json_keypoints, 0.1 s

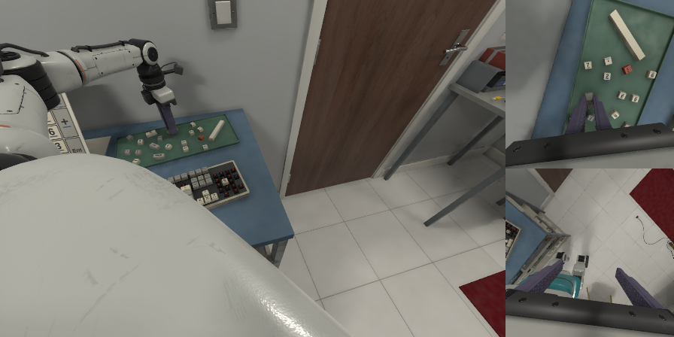R 315 -200 1265, 0 0 -100, 0 -100 0, 128. L 381 674 879, 0 0 -100, -7 -100 0, 17. Base. Head 41 49. Camera 129 52 1337, 50 44 -75, 66 -75 0
{"right": {"points": [314.6, -200.2, 1385.2, 314.6, -126.2, 1265.2, 314.6, -274.2, 1265.2]}, "left": {"points": [380.9, 673.3, 998.6, 379.9, 655.4, 878.5, 382.6, 692.4, 878.7]}, "base": [0.0, 0.0, 0.000], "head": [0.720, 0.850]}

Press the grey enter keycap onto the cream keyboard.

{"right": {"points": [314.4, -200.5, 1385.1, 314.4, -126.5, 1265.2, 314.4, -274.5, 1265.1]}, "left": {"points": [380.9, 661.0, 1024.6, 381.1, 647.0, 904.5, 381.3, 675.9, 904.6]}, "base": [-0.2, 0.0, 0.000]}
